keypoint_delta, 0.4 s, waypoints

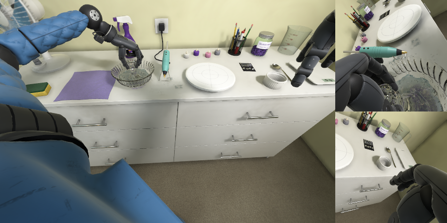R 290 157 267, 0 100 0, 67 0 74, 96, tips 17 -13 122, 29 106 124, 6 107 125, -18 107 121. L -162 330 587, 0 100 0, -92 0 -40, 26, tips 17 -24 123, 25 -62 124, 6 -70 124, -13 -40 65. Camera 429, 0 74 67, 100 0 0

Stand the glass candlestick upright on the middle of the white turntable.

R500499500500501500500501500 L500497499515500506486500493t501483496i499509498m500511497r500500496
